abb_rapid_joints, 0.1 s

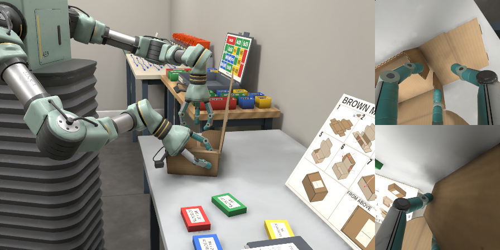R joints 46 26 -74 101 24 -80 9, 609 -73 45, 80 11 -59, -7 99 8, 17, tips 0 -18 147, 13 9 147, -14 8 147. L joints 69 30 -74 86 110 -115 6, 544 166 86, -1 0 -100, -7 100 0, 61, tips 0 37 147, 33 -19 147, -35 -20 147. Torso joints 362. Base. Camera 703 -1127 478, -14 95 -29, 99 15 2
T_ROB_R: MoveAbsJ [46.3,25.8,-73.8,100.7,24.1,-80.1,9.2], vmax, fine, tool0;
T_ROB_R: g_MoveTo 16.6;
T_ROB_R: Set_thumb [0.0,-17.9,147.1];
T_ROB_R: Set_index [12.6,8.5,146.7];
T_ROB_R: Set_middle [-13.5,8.1,146.7];
T_ROB_L: MoveAbsJ [68.8,29.5,-73.5,85.7,110.1,-115.3,5.5], vmax, fine, tool0;
T_ROB_L: g_MoveTo 60.6;
T_ROB_L: Set_thumb [0.0,36.7,146.9];
T_ROB_L: Set_index [33.0,-19.1,146.8];
T_ROB_L: Set_middle [-34.9,-19.9,147.3];
Set_torso [362.3];
Set_base [0.0,0.0,0.0];

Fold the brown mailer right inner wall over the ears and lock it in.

T_ROB_R: MoveAbsJ [46.1,25.7,-73.4,100.7,24.1,-81.1,9.8], vmax, fine, tool0;
T_ROB_R: g_MoveTo 14.6;
T_ROB_R: Set_thumb [0.0,-15.3,146.2];
T_ROB_R: Set_index [12.4,6.8,146.4];
T_ROB_R: Set_middle [-13.2,7.4,146.6];
T_ROB_L: MoveAbsJ [69.4,29.4,-73.4,88.0,106.9,-114.7,6.9], vmax, fine, tool0;
T_ROB_L: g_MoveTo 41.0;
T_ROB_L: Set_thumb [0.0,27.9,146.8];
T_ROB_L: Set_index [25.6,-14.8,146.8];
T_ROB_L: Set_middle [-24.1,-14.0,146.7];
